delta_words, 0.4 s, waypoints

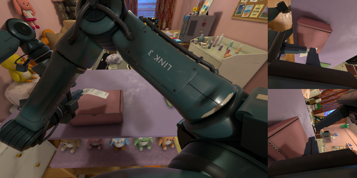R -223 281 320, 12 27 96, 4 -96 27, 0. L -258 255 350, 41 91 3, -7 0 100, 0. Base. Head -36 39. Camera 438, 0 63 78, 100 0 0

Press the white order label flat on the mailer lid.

R left 2 down 27 away 2 tipaway 3 ccw 1 L right 35 down 11 B500500500
